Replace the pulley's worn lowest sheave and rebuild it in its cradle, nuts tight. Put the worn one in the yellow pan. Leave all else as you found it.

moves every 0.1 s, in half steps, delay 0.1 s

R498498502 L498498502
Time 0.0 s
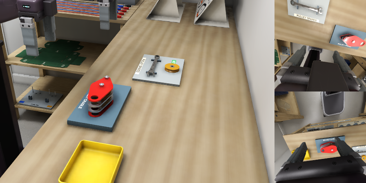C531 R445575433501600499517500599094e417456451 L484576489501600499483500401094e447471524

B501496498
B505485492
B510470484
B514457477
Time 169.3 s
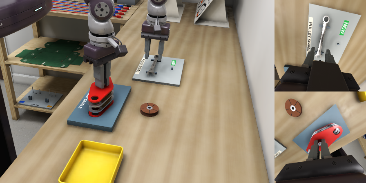C531 R483607442499600500436500423012e446491436 L524612502500600500598500478038e485497507

R498498500500558500500
R498498500498588500500
R500498500498610500500
R500498500498620500500
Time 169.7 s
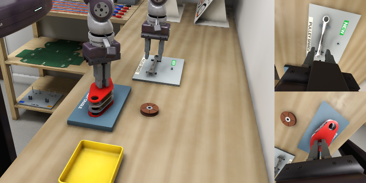C531 R483607442500600500410500456012e445491436 L524612502500600500598500478038e485497507

R500500500498620500500
R500500500498622500500
R500500498498622500500
R500500498498622500500
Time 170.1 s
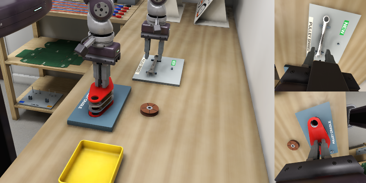C531 R483607442500600500409500542012e446491436 L524612502500600500598500478038e485497507

R500500498498620500500
R500500498498622500500
R498500498498620500500
R498500498498622500500
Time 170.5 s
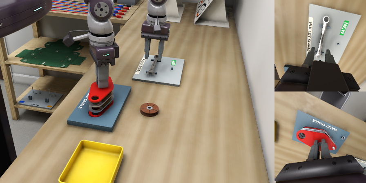C531 R483607442500600500476500597012e446491436 L524612502500600500598500478038e485497507

R498500498498622500500
R498500498498622500500
R498500498498622500500
R498500498498622500500
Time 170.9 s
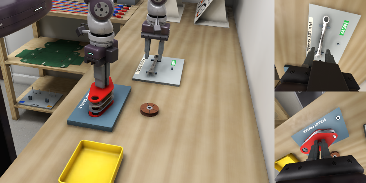C531 R483607442500600500561500579012e446491436 L524612502500600500598500478038e485497507

R499500496498620500500
R499500496498620500500
R498500498498620500500
R498500498498622500500
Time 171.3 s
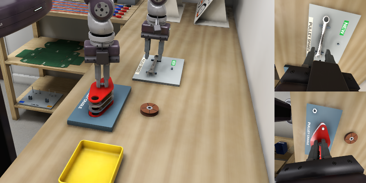C531 R483607442500600500600500502012e446491436 L524612502500600500598500478038e485497507

R496500498498622500500
R496500498498622500500
R496500498498612500500
R496500498500572502500
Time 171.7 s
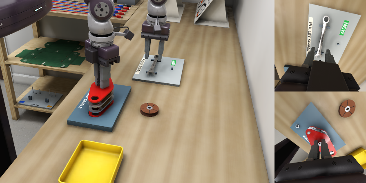C531 R483607442500600500563500423012e446491436 L524612502500600500598500478038e485497507

hold
R498500498500504500500
R496500498500500500500
hold
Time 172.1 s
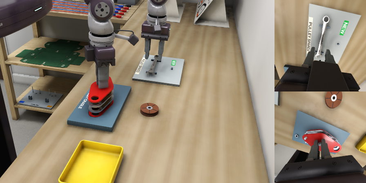C531 R483607442500600500536500407012e446491436 L524612502500600500598500478038e485497507

R498500498500500500510
R498500498500498500500
R496498498500494500500
R496498500500486500500
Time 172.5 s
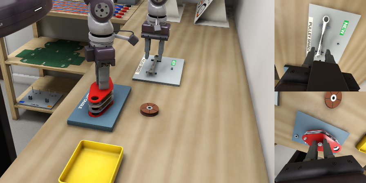C531 R483608441500600500536500407022e446491436 L524612502500600500598500478038e485497507

R498498500502480500500
R498498500502466500500
R498498500500448500500
R498498500500420500500
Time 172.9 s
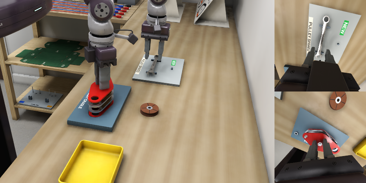C531 R483607441500600500550501413022e446491436 L524612502500600500598500478038e485497507

R498498500500398500500
R496498498502388500500
R496498498502384500500
R498498500502382500500
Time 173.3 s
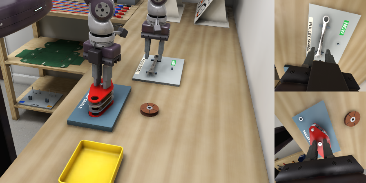C531 R483607441499600500594500465022e446491436 L524612502500600500598500478038e485497507

R498498500502382500500
R498498500502382500500
R498498500502384498500
R498498500502384498500
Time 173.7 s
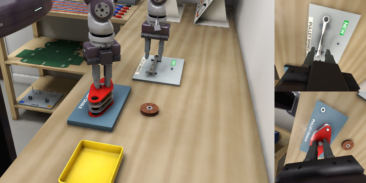C531 R483607441500600500587501549022e446491436 L524612502500600500598500478038e485497507

R498498498500384500500
R498500498500382500500
R498500500500384500500
R498498500502384500500
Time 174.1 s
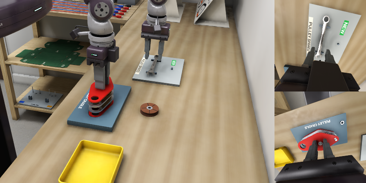C531 R483607441500600500519500598022e446491436 L524612502500600500598500478038e485497507

R498498500502384500500
R496498500500382500500
R496498500500382500500
R498498500502384500500
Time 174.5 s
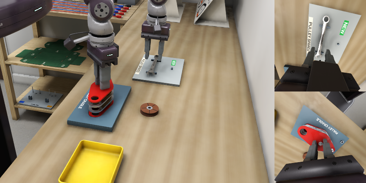C531 R483607441500600500437500578022e446491436 L524612502500600500598500478038e485497507

R498498498502392500500
R498498498500432498500
R498498500500474498500
R496500500500496500500
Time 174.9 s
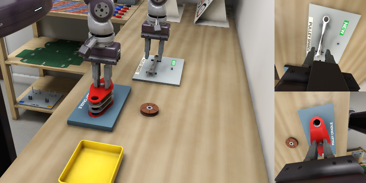C531 R483607441500600500402500518022e446491436 L524612502500600500598500478038e485497507

hold
R498498500500502500478
R498498500500506500500
R498498500500514500500
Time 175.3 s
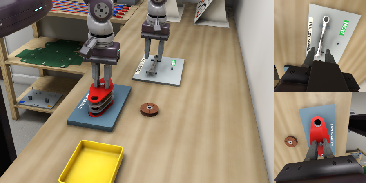C531 R483607441500600500401500516013e446491436 L524612502500600500598500478038e485497507

R500498498500534500500
R500498498500558500500
R500498500500582500500
R500498500498600500500
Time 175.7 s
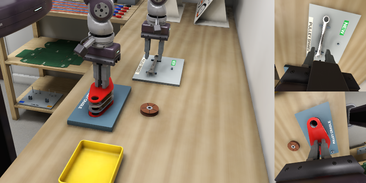C531 R483607441500600500408500539012e447491436 L524612502500600500598500478038e485497507

R500498498498606500500
R500498498498608498500
R500498498498610498500
R500498498498610500500
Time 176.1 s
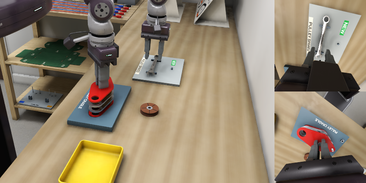C531 R483607442500600500461500592012e447491436 L524612502500600500598500478038e485497507

R500498498498610500500
R500498498498610498500
R500498498498608498500
R500498498498610500500
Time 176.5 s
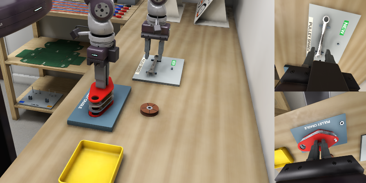C531 R483607442500600500539500592012e447491436 L524612502500600500598500478038e485497507

R500498498498610500500
R500498498498610500500
R498498498498612500500
R498498498498608500500
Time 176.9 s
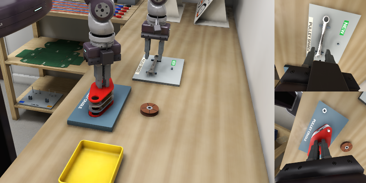C531 R483607442499600500593501536012e447491436 L524612502500600500598500478038e485497507

R498498498498608500500
R498498498498600500500
R498498498498566500500
R498498498498526500500
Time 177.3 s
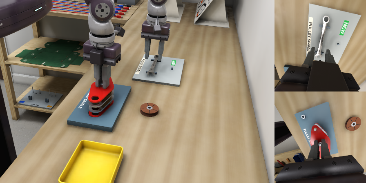C531 R483608442499600501591501460012e447491436 L524612502500600500598500478038e485497507

hold
hold
R500498498500502500524
hold
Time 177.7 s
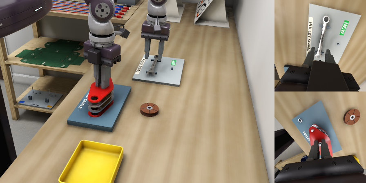C531 R483608442499600500587501450012e447491436 L524612502500600500598500478038e485497507

hold
R496498500
hold
hold
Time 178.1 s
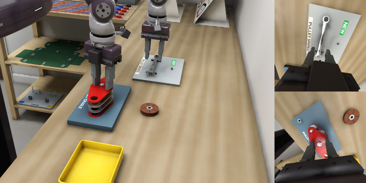C531 R484607441499600500586501449036e447491436 L524612502500600500598500478038e485497507

R498496500
R498490500
R498482500500496498500
R496480501500474498500
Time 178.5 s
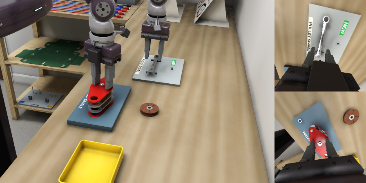C531 R484607442499600500586501449036e447490436 L524612502500600500598500478038e485497507

R497478506500448500500
R496480516500424500500
R495484528500408500500
R491490539500400500500
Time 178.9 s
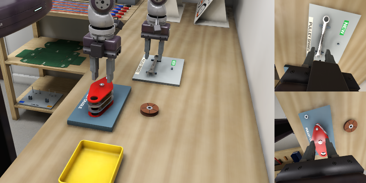C531 R483602443500600500598500482036e445487437 L524612502500600500598500478038e485497507

R490496547502398500500
R490498551502400502500
R489500553502400500500
R491500557502398500500
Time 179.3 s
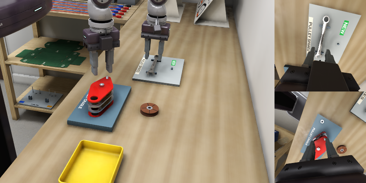C531 R482601453500600499585501553036e443487443 L524612502500600500598500478038e485497507

R491500555502398500500
R492512549502398500500
R491526537502400500500
R493536521502398500500
